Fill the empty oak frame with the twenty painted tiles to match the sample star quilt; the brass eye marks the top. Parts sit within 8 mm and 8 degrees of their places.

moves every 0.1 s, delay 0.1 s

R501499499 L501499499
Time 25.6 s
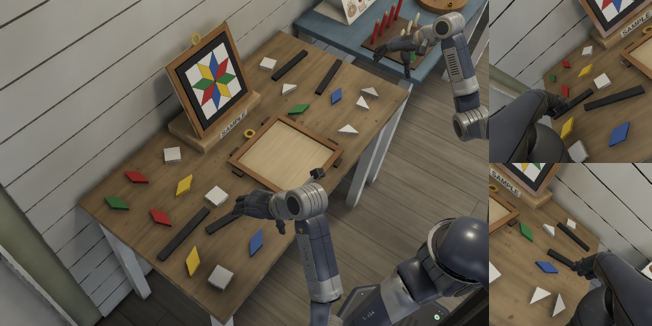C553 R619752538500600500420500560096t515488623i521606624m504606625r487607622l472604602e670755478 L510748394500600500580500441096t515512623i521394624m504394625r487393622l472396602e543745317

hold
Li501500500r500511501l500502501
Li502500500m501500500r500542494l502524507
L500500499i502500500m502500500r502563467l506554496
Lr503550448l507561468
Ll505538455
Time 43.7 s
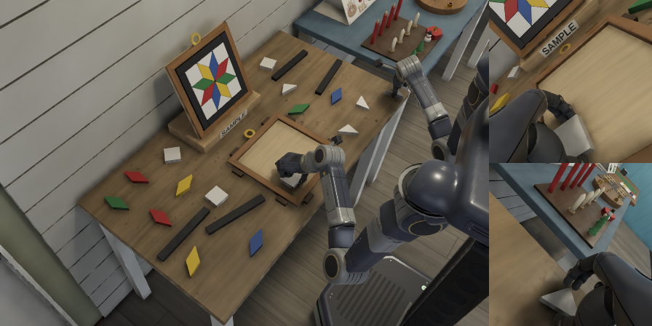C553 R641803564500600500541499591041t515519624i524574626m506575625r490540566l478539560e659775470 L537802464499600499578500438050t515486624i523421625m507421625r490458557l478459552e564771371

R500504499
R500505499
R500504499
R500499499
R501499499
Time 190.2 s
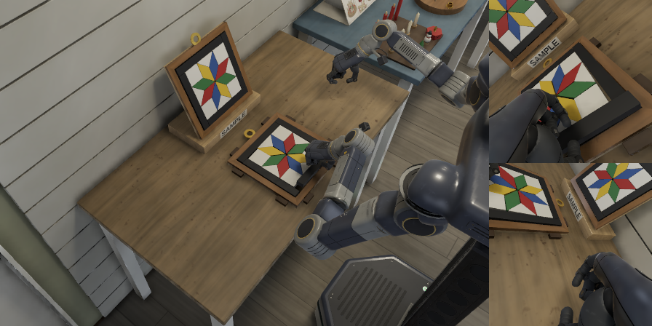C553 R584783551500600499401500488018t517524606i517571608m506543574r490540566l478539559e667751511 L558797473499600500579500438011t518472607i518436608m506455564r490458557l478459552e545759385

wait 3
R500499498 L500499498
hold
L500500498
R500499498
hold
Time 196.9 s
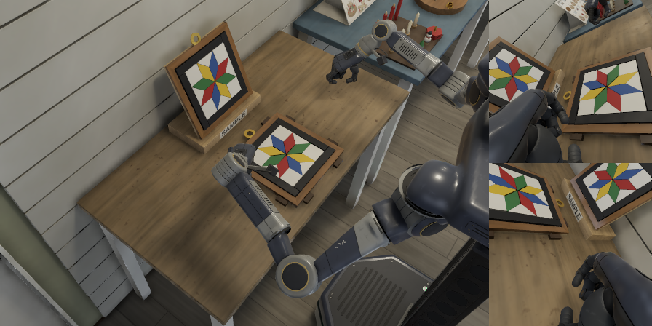C553 R584782551500600499401500488018t517524606i517571608m506543574r490540566l478539559e667751511 L502770447511599513487515402018t517477606i517430607m506456574r490459566l478461560e530737351

hold
hold
hold
hold
hold
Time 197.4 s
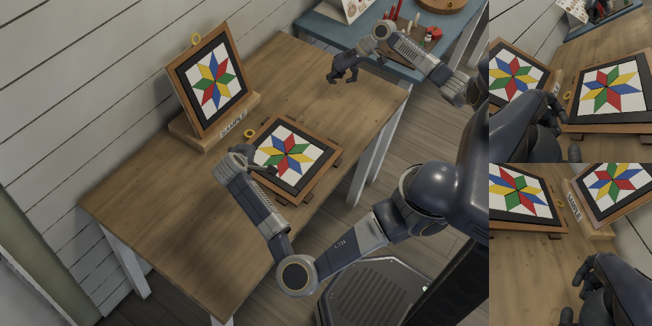C553 R584782551500600500401500488018t517524606i517571608m506543574r490540566l478539559e667751511 L502770447511599513487515402018t517477606i517430607m506456574r490459566l478461560e530737351

hold
hold
hold
hold
hold
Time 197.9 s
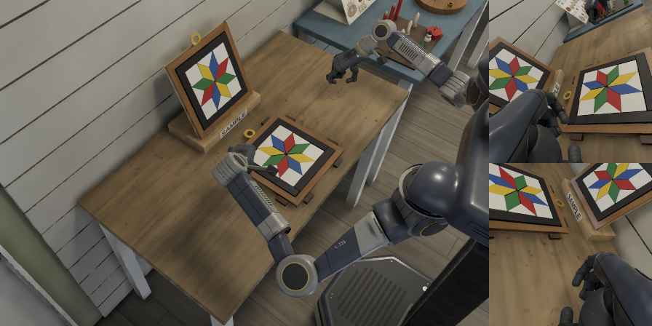C553 R584782551500600500401500488018t517524606i517571608m506543574r490540566l478539559e667751511 L502770447511599513487515402018t517477606i517430607m506456574r490459566l478461560e530737351

done
